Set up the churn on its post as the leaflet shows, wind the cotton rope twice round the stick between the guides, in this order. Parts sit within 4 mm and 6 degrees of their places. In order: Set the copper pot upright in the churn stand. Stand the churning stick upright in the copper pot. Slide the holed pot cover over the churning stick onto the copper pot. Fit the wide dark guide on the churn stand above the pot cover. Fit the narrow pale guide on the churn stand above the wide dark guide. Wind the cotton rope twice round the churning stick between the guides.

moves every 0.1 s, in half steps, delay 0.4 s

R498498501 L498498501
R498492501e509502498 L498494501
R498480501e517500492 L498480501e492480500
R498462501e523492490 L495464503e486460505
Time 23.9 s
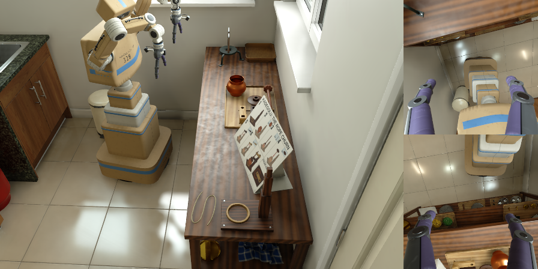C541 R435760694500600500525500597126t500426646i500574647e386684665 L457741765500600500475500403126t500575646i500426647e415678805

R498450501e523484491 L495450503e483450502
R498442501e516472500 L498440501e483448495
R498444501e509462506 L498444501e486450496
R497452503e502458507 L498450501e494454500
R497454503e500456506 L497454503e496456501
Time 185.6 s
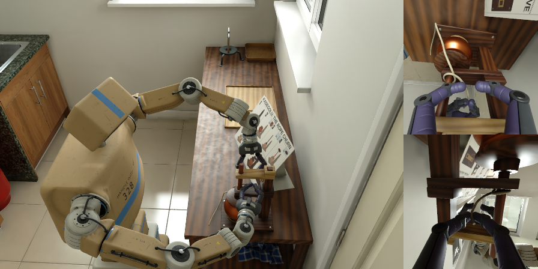C541 R544765468528509596404500528000t500494647i500508648e474738375 L545766489507592461599497510014t500515630i500485630e484692537

R413474541500502500500 L435480504489546470500
R424464532 L435480502485544469500
R429458519501502498500 L441484495478540472500
R431458513502502501500 L446486486470536474500
R444466508502502501500 L450488477463532474500
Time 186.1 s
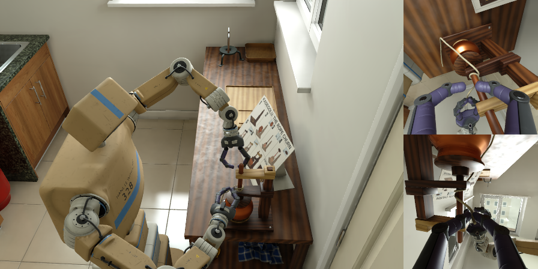C541 R520765468531509595405500531000t500494647i500508648e468737358 L529761492515588456592471474014t500515630i500485630e475684559

R472480503 L453488475461530475500
L453490473459530475500
L453490473459530475500
L462492480466522481500
L480494491482512491500
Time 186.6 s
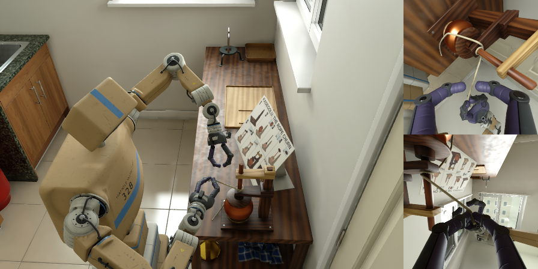C541 R503756473534509594406500534000t500494647i500508648e466736354 L515757489518572433569442456014t500516630i500485630e466690578

L493496496
hold
hold
R496498499
hold
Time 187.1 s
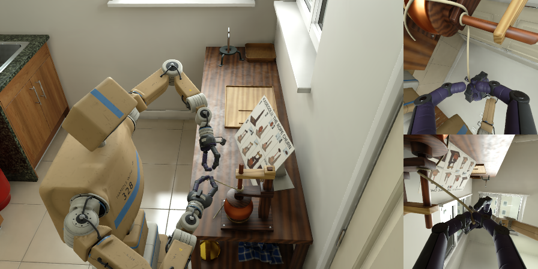C541 R502755473533508594406500533000t500494647i500508648e466736354 L505754483513548413548420463014t500515630i500485630e462703587

L499498498
hold
L499496498
hold
hold
L504516478499498502500e524504477
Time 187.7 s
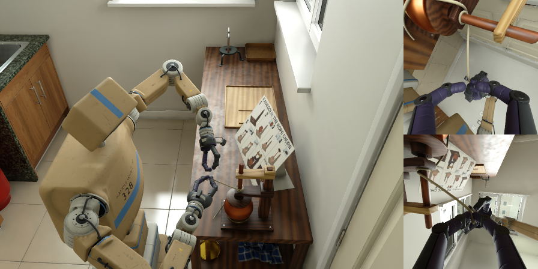C541 R502756473533508594406500533000t500494647i500508648e466736354 L506754483512547413548420463014t500515630i500485630e462703587

L507534456498496506500t500499500e540508465
L507538448498496508500i500501500
L506530454
L503514472
L499504489500498500500
hold
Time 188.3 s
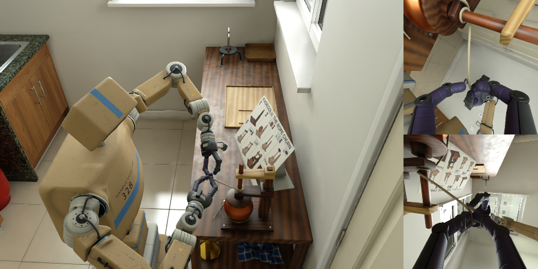C541 R502756473533508594406500533000t500494647i500508648e466736354 L507759478512547413550421465014t500515630i500485630e466703583

Lt500496500i500505500
hold
Lt500496500i500505500
Lt500496500i500505500
Li500505500
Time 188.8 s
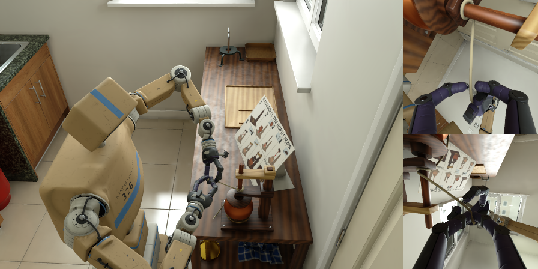C541 R502756473533508594406500533000t500494647i500508648e466736354 L508762473513547413552422466012t500514630i500486630e471706579

Lt500496500i500505500
Lt500496500i500505500
Lt500499499i500502499
Lt500496497i500507496
Lt500494496i500510494
Lt500493496i500511494
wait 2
Rt500510495i500485493
Rt500501497i500494496
R498498501t500492499i500504498
Rt500490499i500508499
Rt500491500i500509500
Ri500506501 Lt500494496i500509495
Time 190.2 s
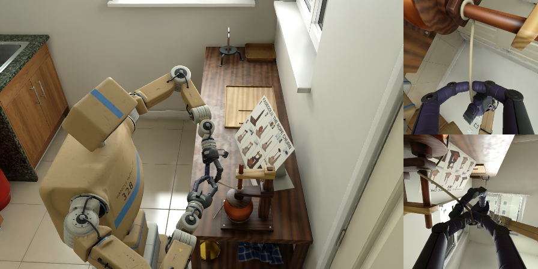C541 R502756473533508594406500533000t500494647i500508648e466736354 L508762473513547413552422466000t500509631i500492631e471706579

Rt500495501i500502500 Lt500496497i500507496
Lt500495497i500508496
Rt500495502
Lt500494496i500509495
R511500480t500495502 L504496509509494504500i500510494
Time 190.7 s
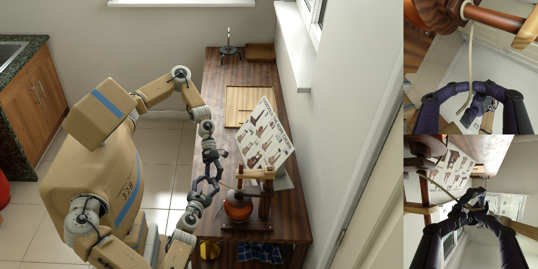C541 R502756474533508594406500533014t500485645i500516646e466736354 L508762473513547413552422466000t500509631i500492631e471706579

R530504448e487480472 L515494529524486512500t500493496
R554508434e487478472 L526492544536478520500
R574512445t500501500 L531492549542474521500
R587514467500498500500t500503499 L533494548542474523500
R598514480498496499500 L535494548543472524500
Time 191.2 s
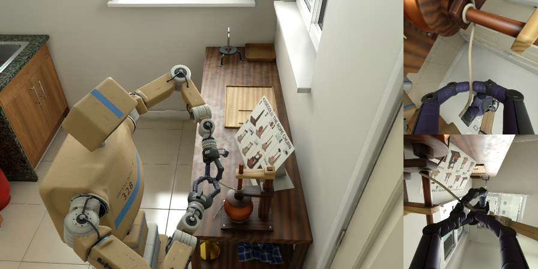C541 R504756471533508594406500533017t500483646i500516646e465736354 L509762474514551415555424464000t500509630i500493631e471705578

R600514491498496499500 L537496541537468526500
R600510497500496500500 L542496529530464528500
R596510513500496500500 L544500520521460530500
R591508532500496500500 L545502512515458529500
R567504536498498499500 L546504508509456527500t500494497i500509496
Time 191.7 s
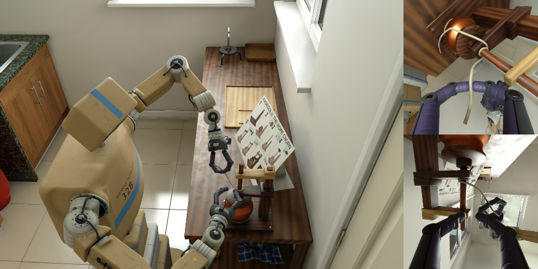C541 R525760461531509595405500531017t500483646i500516646e466734353 L517762487517579441576451457000t500509630i500493631e471690572

R531498523498500499500 L546504506509456527500t500496498i500507497
L553506501507456529500i500506497
L564510494505458528500
R497498497 L569514483496466522500i500507496
L564516469488476513500t500495497i500508496
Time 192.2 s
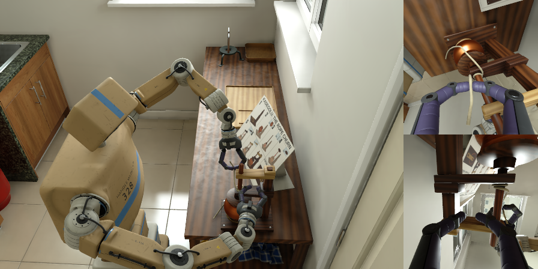C541 R546762466527509596404500527017t500483646i500516646e474737374 L529763492512590458597479484000t500509630i500492631e476685558

L547518461480486505500t500494497i500509495
L524516455476494498500i500510495
L508512463479498494500t500494496
L501504480
Lt500494497i500509495
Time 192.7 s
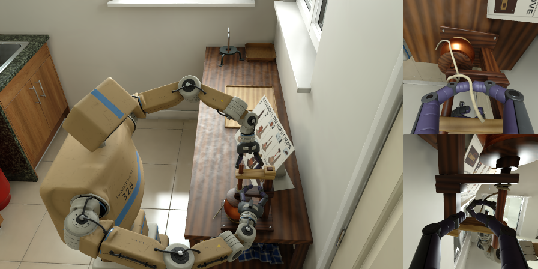C541 R547762466527509596404500527017t500483646i500516646e475736376 L545767488505590458599500513000t500509630i500493631e485693538

Lt500496498i500506497
hold
hold
hold
L493498502
hold
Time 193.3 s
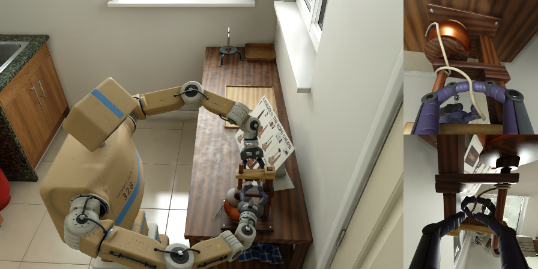C541 R547762466527509596404500527017t500483646i500516646e475736375 L548769481508585448599500514000t500509630i500492631e486700538

hold
hold
L492498498506506500500
L489500495515514498500
L489502493519518497500
L489502493519516497500
